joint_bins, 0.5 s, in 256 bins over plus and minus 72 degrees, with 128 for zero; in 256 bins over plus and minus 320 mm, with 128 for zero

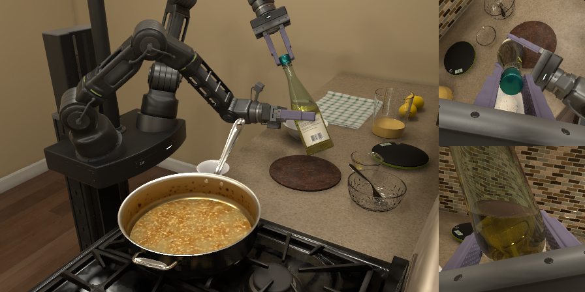R joints -43 54 -7 101 -146 67 129, 675 138 1049, 99 13 7, 10 -92 37, 77. L joints -47 -5 -34 95 -13 56 125, 552 182 1197, 55 -27 -79, -79 -47 -39, 32. Torso joints 518. Camera 1029 -922 1483, -49 76 -44, 84 54 -2

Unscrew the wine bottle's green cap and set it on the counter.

128 128 128 128 128 128 128 154 117 126 119 128 125 130 173 0 128
